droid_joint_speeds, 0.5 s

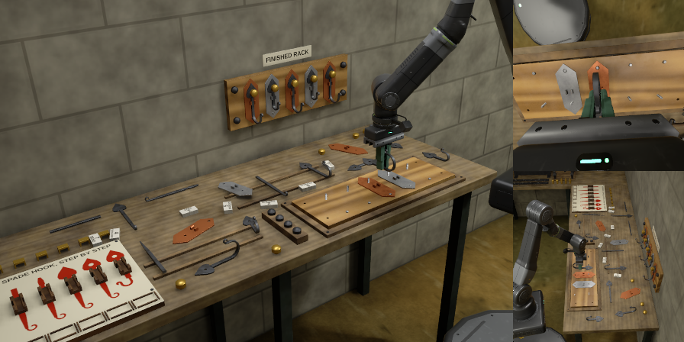R joints -43 42 98 1 41 52, 429 254 904, -1 0 -100, 16 99 0, 9. Torso joints 501. Base. Camera -402 1426 1572, 69 -58 -43, -66 -75 -5

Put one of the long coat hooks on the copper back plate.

[0.00, 0.17, 0.01, 0.00, -0.18, -0.01, 1.00, 0.000, 0.000, 0.000, 0.000]
